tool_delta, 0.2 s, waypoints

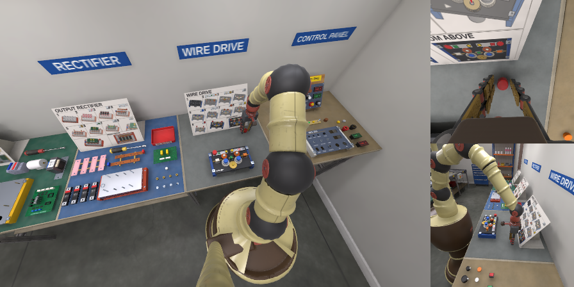R 219 843 616, 0 100 0, 98 0 22, 40. Base. Camera 1730, 0 86 51, 100 0 0

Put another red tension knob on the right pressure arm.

R500500501500500500476 B500500500
